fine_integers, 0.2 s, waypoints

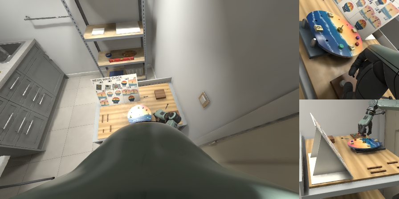R 444 -101 50, 0 0 -100, 76 65 0, 9, tips 22 36 128, 24 76 130, 8 53 89, -13 48 80. Base. Camera 99 -3 968, 53 -2 -85, -4 -100 0
44410,-10142,5040,-13213,-28494,80,865,2218,3641,12839,2381,7582,13048,758,5251,8915,-1332,4835,7985,0,0,0

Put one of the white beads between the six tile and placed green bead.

44407,-10133,4531,-13206,-28495,88,900,2226,3652,12838,2314,7486,13017,755,5264,8941,-1330,4835,7998,-7,0,-1
